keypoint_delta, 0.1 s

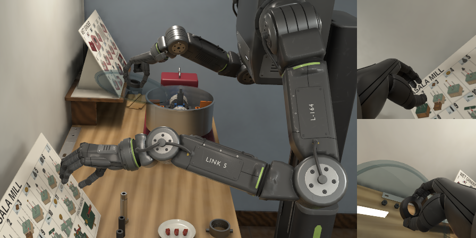R -122 490 1399, -23 97 -1, -90 -21 37, 40, tips 13 12 104, 21 65 105, 5 64 105, -8 35 47, -18 36 42. L -187 492 790, -57 82 -2, 82 57 2, 22, tips 12 -22 104, 18 -57 106, 3 -57 106, -11 -58 102, -23 -59 92. Base. Camera 795, 2 40 91, 100 -5 0

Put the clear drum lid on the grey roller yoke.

R534491566470495503501498499t504536488i498480495m499483494r500499501l500500500 L500500501501499500501499500i500500500m500500500l499500500 B500500500
